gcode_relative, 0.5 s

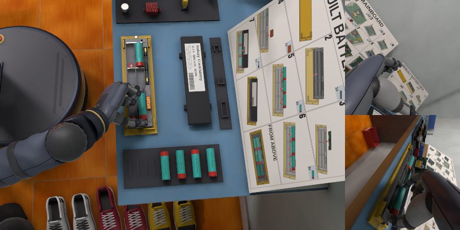R 522 -293 31, 76 5 -64, -6 100 1, 40, tips 15 9 125, 15 85 125, 6 45 63, -10 43 56, -22 42 51. L 502 58 348, 46 -89 7, -89 -45 3, 96, tips 15 12 123, 21 -106 124, 4 -106 125, -13 -107 122, -28 -104 102. Base. Camera 538 -544 808, 7 28 -96, 100 -3 7

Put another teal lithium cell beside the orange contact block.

T1 G91 G1 X-0.2 Y1.1 Z18.2 A-0.9 B11.0 C-1.0 S47.3
T1 M100 (thumb) -0.3 -9.2 0.1
T1 M100 (index) -0.5 8.2 -0.1
T1 M100 (middle) 0.0 -0.6 4.0
T1 M100 (ring) 0.1 -0.4 1.3
T1 M100 (little) -0.3 -1.0 1.0
